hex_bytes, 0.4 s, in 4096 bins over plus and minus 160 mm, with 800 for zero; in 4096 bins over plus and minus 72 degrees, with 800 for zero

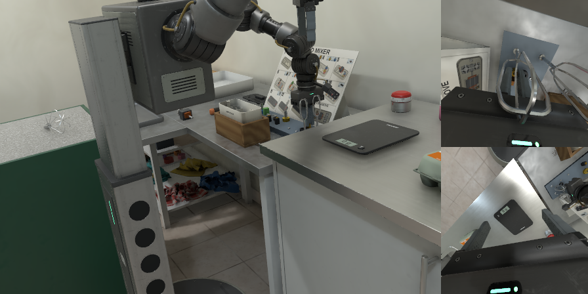R 210 169 1193, 0 100 0, -2 0 100, 110. L 254 518 1481, 0 100 -3, -88 -1 -47, 13. Base. Camera 568, -4 36 93, 99 12 0

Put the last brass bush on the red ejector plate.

80080080080080080000070D97A57F8108055F4FFF800800800
